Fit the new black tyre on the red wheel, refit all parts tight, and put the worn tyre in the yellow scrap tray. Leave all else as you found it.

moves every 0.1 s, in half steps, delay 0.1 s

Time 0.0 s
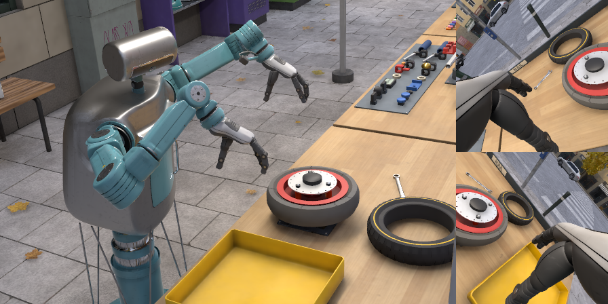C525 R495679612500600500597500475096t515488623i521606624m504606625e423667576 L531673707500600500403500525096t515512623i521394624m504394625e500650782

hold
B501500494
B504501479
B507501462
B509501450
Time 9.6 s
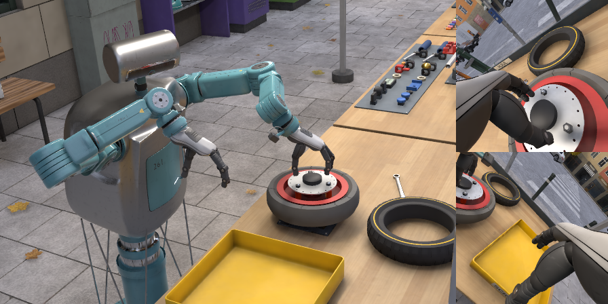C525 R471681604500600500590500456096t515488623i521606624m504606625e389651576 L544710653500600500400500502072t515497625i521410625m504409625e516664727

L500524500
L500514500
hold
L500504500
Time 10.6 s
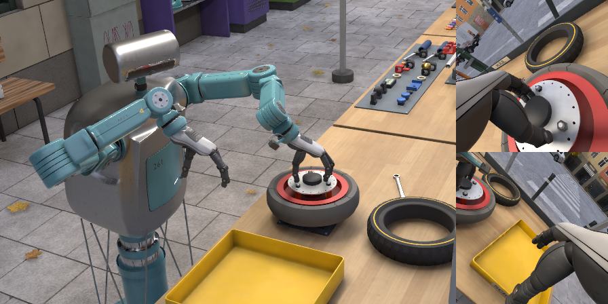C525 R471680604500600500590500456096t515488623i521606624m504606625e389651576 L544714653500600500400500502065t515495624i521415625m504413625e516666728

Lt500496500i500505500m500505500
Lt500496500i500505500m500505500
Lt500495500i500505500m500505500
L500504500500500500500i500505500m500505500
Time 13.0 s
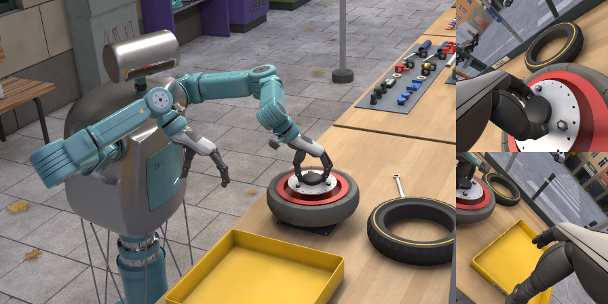C525 R471681603500600500590500456096t515488623i521606624m504606625e389651576 L544713653500600500400500502048t515484624i521420625m504421625e516666728

L500478500
L500476500
L500492500
hold
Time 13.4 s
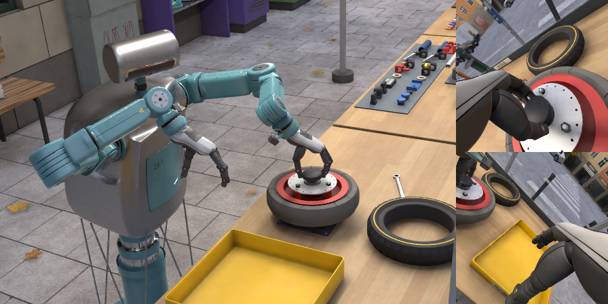C525 R471680604500600500590500456096t515488623i521606624m504606625e389651576 L544710653500600500400500502048t514484624i521420625m504422625e516664728

hold
hold
L499490502t504467491i499521496m500511498
L500480500t503472493i499518497m500509498
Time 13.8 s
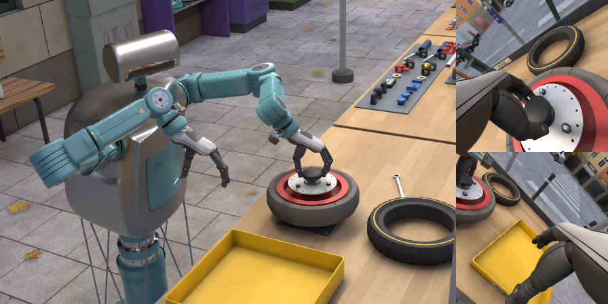C525 R471680604500600500590500456096t515488623i521606624m504606625e389651576 L544709653500600500400500502048t514484624i521420625m504421625e516664728

L500472500t503476495i499516498m500508499
L500474500t502479496i499514499m501507499
L500484500t502481497i499513499m501506499
Lt501483497i500512498
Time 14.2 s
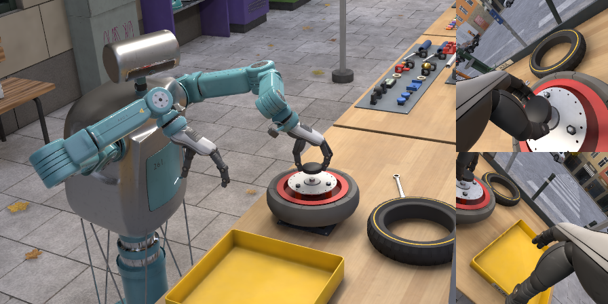C525 R471680604500600500590500456096t515488623i521606624m504606625e389651576 L544704653500600500400500502049t515484624i521420626m504421625e515662727

Lt501483497i500512498
Lt501484498i500511499m500506499
L500498500t501485498i499510499m500505499
L502486501
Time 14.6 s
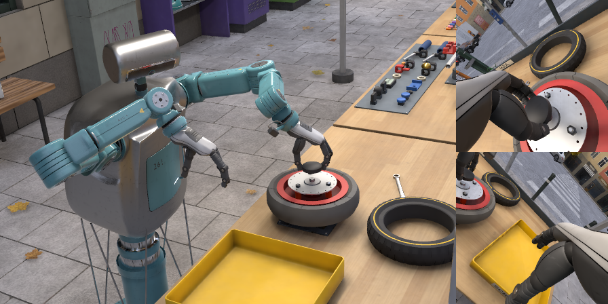C525 R471680604500600500590500456096t515488623i521606624m504606625e389651576 L544704653500600500400500502049t515485625i521420625m504421625e515661727

L503476506500498500500
L512480525500494500500e503484520
L525494546500488500500t501485498e510492535
L542508573500482500500e518504554
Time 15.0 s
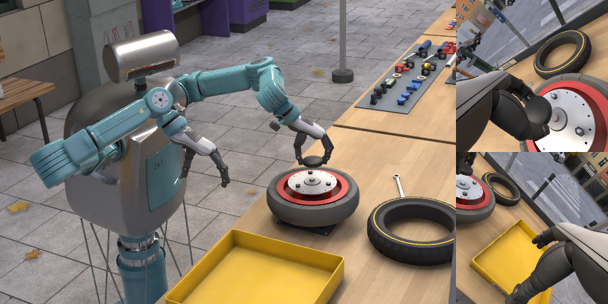C525 R471681604500600500590500456096t515488623i521606624m504606625e389651576 L548701660500600500400500496049t515485625i521420625m504421625e516659731

L553518594500478500500e521510569
L559522604500474500500e519512572
L560524606502472501500e514514574
L559526608502472501500e510516572
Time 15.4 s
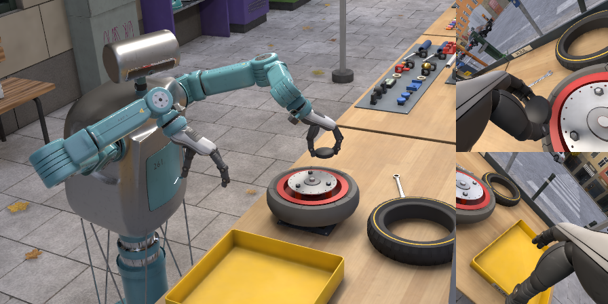C525 R471681604500600500590500456096t515488623i521606624m504606625e389651576 L559705679500600500402500479049t515485625i521420625m504421625e520662746

L559524608500474500500e507514570
L559524608500474500500e504514564
L560522606500472500500e500514557
L560524606500472500500e498516554
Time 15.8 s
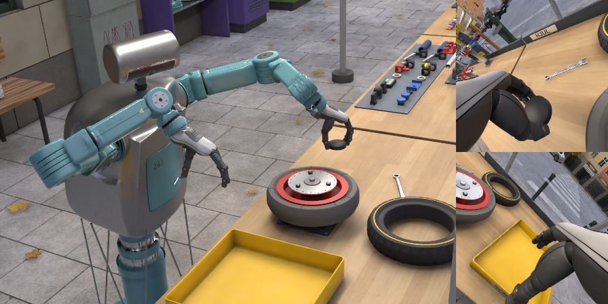C525 R471680604500600500590500456096t515488623i521606624m504606625e389651576 L572710702500600500408500460049t515485625i521420625m504421625e521665761

L558528605500474500500e497516546
L549544589501478498500
L537564569501484498500
L522586539500490500500
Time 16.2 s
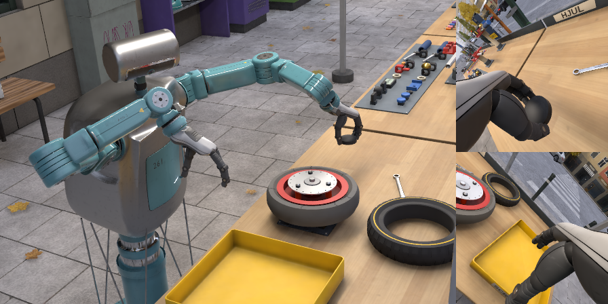C525 R471680604500600500590500456096t515488623i521606624m504606625e388650576 L582720721500600500416500446049t515485625i521420625m504421625e520670769

L510594515
L503580504t500486498i500509499
L500558500501500498500
L498544499e503512495
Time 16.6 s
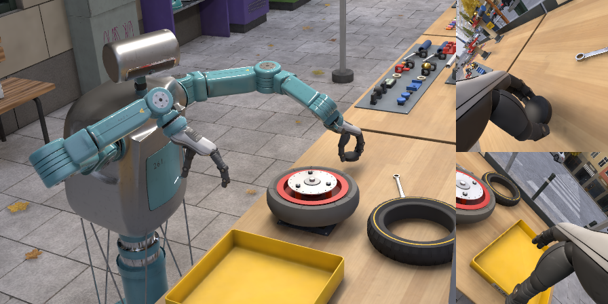C525 R471680604500600500590500456096t515488623i521606624m504606625e388650576 L584736724500600500417500444049t515485624i521420625m504421625e521678769

L499538497
L501530498
L500524500
L499514502
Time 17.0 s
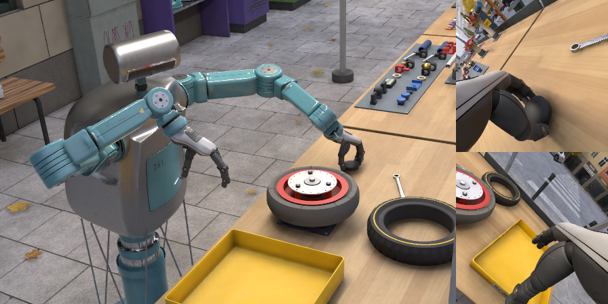C525 R471680604500600500590500456096t515488623i521606624m504606625e389651576 L584743723500600500417500444049t515485624i521420625m504421625e521680768

hold
L500506500
hold
Lt500489498i499507499m501504499
Lt500496500i500502500m500501500
Lt500501500i500499500m500499500
Lt500501500i500499500m500498500
Lt500502500i500498500m500498500
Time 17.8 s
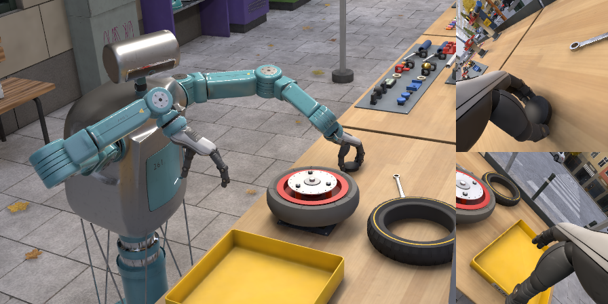C525 R471680604500600500590500456096t515488623i521606624m504606625e389651576 L584743723501600500417500444052t514486624i521419625m504420625e521680768

Lt500503500i500498500m500497500
Lt500507500i500494500m500494500
Lt501512500i500490500m500489500
Lt501513500i500489500m500489500
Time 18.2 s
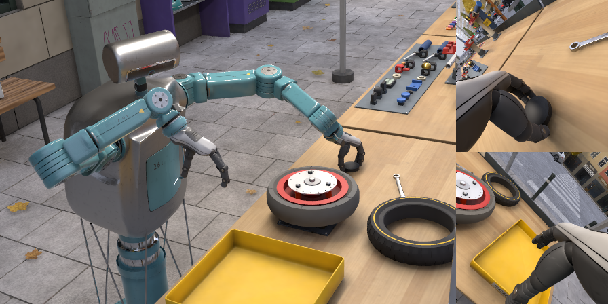C525 R471680604500600500590500456096t515488623i521606624m504606625e389651576 L584743723501600500417500444059t514489624i521415625m504416625e521680768

Lt501510499i499492499m500491500
Lt501506500i499500500
Lt501500500i500502500m500498501
Lt500496501m500501501
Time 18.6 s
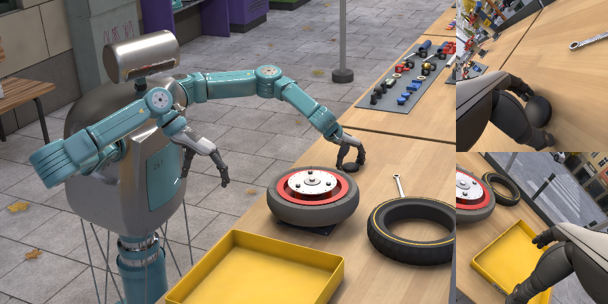C525 R471680604500600500590500456096t515488623i521606624m504606625e389651576 L584744723501600500417501444078t516501624i521407625m504409624e521681768

Lt500489501i500505501m500503501
Lt500485500i500508500m500505500
L499504502t500485500i500508501m500505500
L499496502t500487500i500506500m500505500
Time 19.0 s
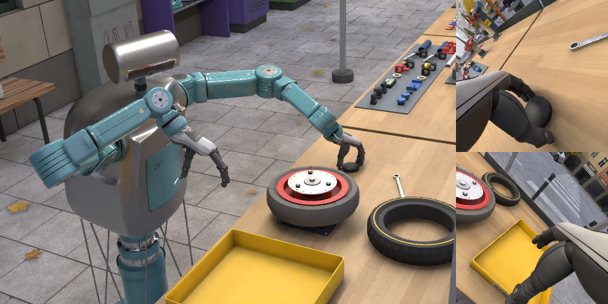C525 R471680604500600500590500456096t515488623i521606624m504606625e389651576 L584743723501600500417500444065t516492625i521413626m504412625e521680768

L499482502t500495500m500502500
L500464500t500502500i500500499m500499500
L500450500m500504500
L500438500t499506500i500495500m500500501
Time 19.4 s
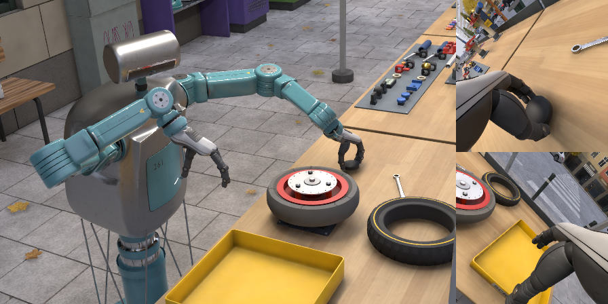C525 R471680604500600500590500456096t515488623i521606624m504606625e389651576 L583738723500600500417500444056t516486625i521417625m504414625e521678769

L500434500i500498500
L500446500t500508500i500496500m500494500
L500468500
hold
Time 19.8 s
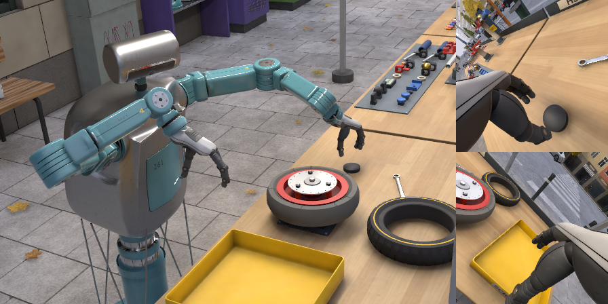C525 R471680604500600500590500456096t515488623i521606624m504606625e389651576 L583726723500600500417500444066t515493625i521413625m504412626e521674770

L500498500
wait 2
L500500500
L500498500
L500496500
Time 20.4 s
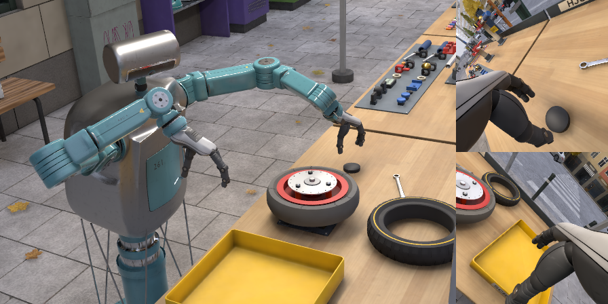C525 R471680604500600500590500456096t515488623i521606624m504606625e389651576 L583725723500600500417500444070t515496625i521411625m504410625e521673770

hold
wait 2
Lt500501500i500498500m500503500
Lt500505500i498493500m500517494
Lt500511500i496488500m501535479
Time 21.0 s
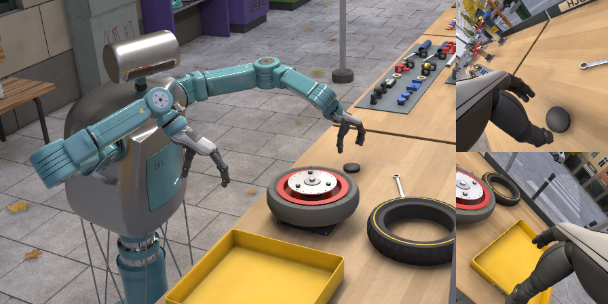C525 R471680604500600500590500456096t515488623i521606624m504606625e389651576 L583725723500600500417500444070t515496625i521410625m504412625e521673770

Li495488499m502540458
Lt500511498i496494499m502526460
Li498496498m501511475
Li499497499
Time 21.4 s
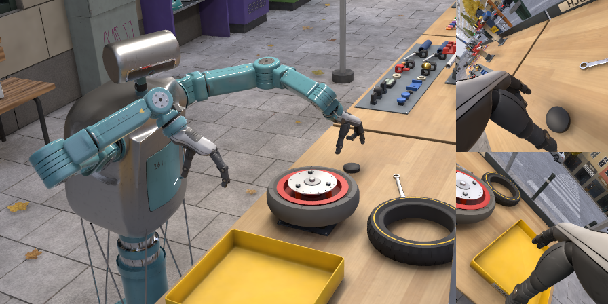C525 R471680604500600500590500456096t515488623i521606624m504606625e389651576 L583725723500600500417500444068t515509624i516397625m506455582e521673770

Lm500501494
Lm500500496
L499498502t500498501i500508502
L499486502t500492501i500512502
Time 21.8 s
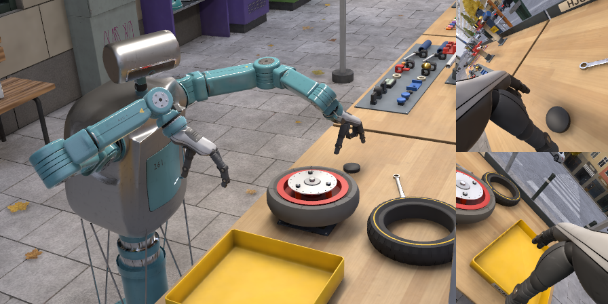C525 R471680604500600500590500456096t515488623i521606624m504606625e389651576 L583725723500600500417500444071t515512623i515394624m506457575e520673770

L500468500t500489501i500511501
L501440498t500487501i500511495
L501418498i500511490
L500406500i500512483
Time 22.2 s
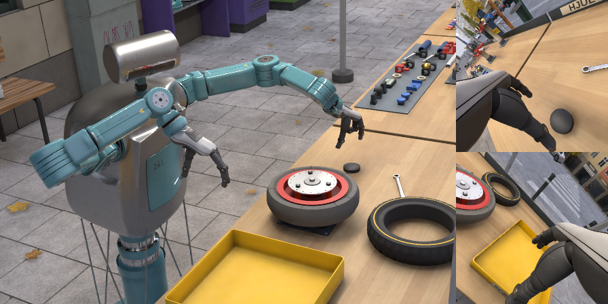C525 R471680604500600500590500456096t515488623i521606624m504606625e389651576 L583715723500600500417500444050t515499626i515412623m506457575e520669770

L500408500t500499497i501511486e493454492
L500430500t500495493i501510492
L500456500t500490486i501508498
L500482500t501489484
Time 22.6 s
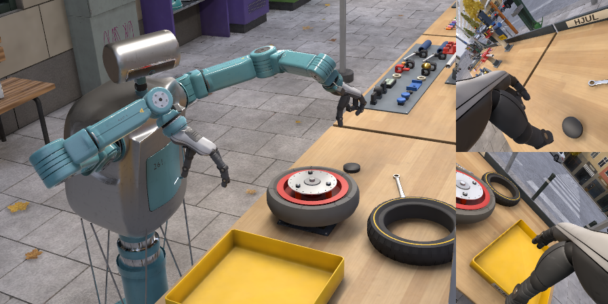C525 R471680604500600500590500456096t515488623i521606624m504606625e389651576 L583699723500600500417500444036t516493621i516426607m506457575e519661768

Lt500490488
L500500500t501491494i500501500
Lt500498500i500502500
Lt500500499i501504499m500500498
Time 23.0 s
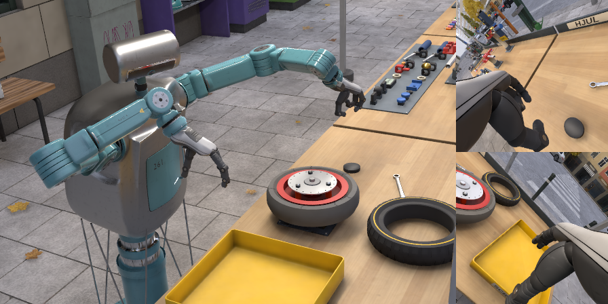C525 R471680604500600500590500456096t515488623i521606624m504606625e389651576 L583697723500600500417500444021t516480607i517430607m506457575e519661768

Lt500497499i500500501m500500499 B503501499
Li500499501m500500501 B515504495
Lm500500501 B530507489
Lt501498500i500499500 B542510485
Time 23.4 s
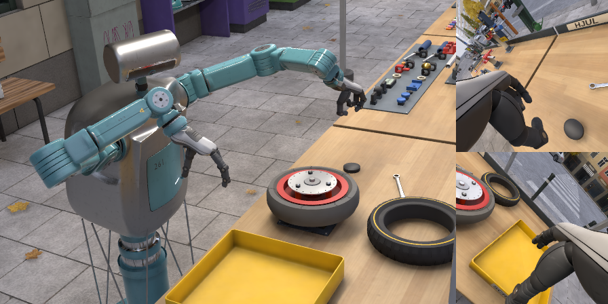C525 R473680602501600500589499455096t515488623i521606624m504606625e393651575 L587696721501600500416501445018t516477606i517431608m506457574e526661765

B546511484
B541509485
B528506489
B512503496
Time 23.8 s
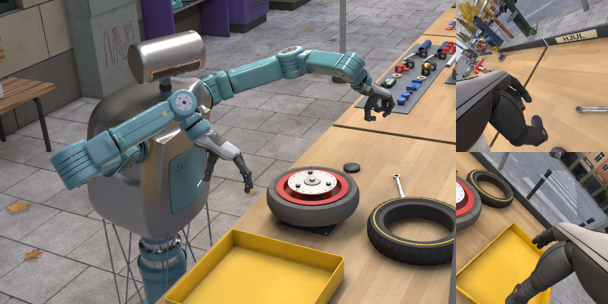C525 R488681594500600500587500451096t515488623i521606624m504606625e404651571 L607698707500600500414500449017t517476606i517430608m506457574e546661755

hold
hold
hold
hold
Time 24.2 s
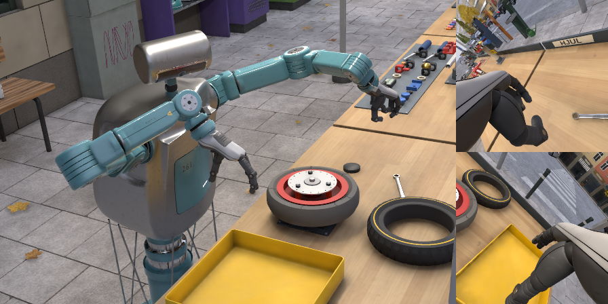C525 R488680594500600500587500451096t515488623i521606624m504606625e405651571 L608697707500600500414500449017t517476606i517430608m506457574e546661755

hold
hold
L503514499500506500500
L509532496500516500500
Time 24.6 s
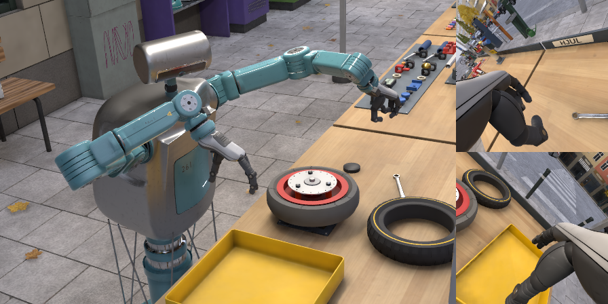C525 R489680594500600500587500451096t515488623i521606624m504606625e405651571 L608697707500600500414500450017t517476606i517430608m506457574e546662755

L516560495500530500500
L523584495500542500500
L530608491500554500500
L531618490498558499500e501552528
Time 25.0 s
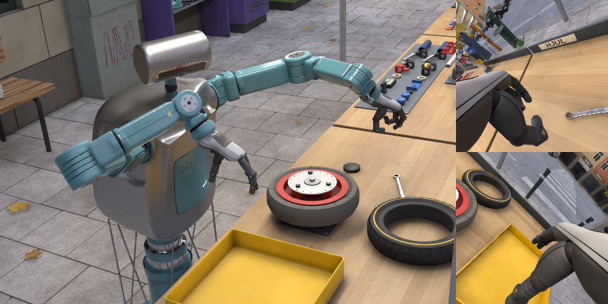C525 R489680594500600500587500451096t515488623i521606624m504606625e405651571 L612712705500600501404500473017t517476606i517430608m506457574e547670760

L527616492498552499500e497546521
L522602494498540499500
L512576495498522499500
L504550497
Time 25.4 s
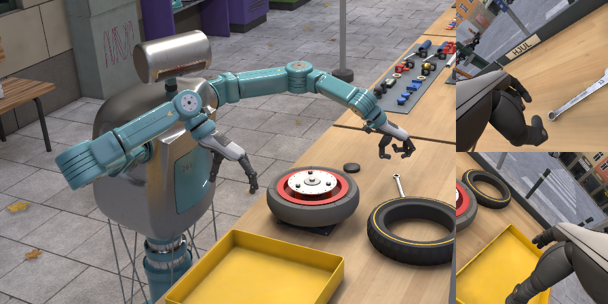C525 R489680594500600500587500451096t515488623i521606624m504606625e405651571 L617735704500600500400500506017t517476606i517430608m506457574e547679763

L500522500
L500506500500500500500
hold
hold
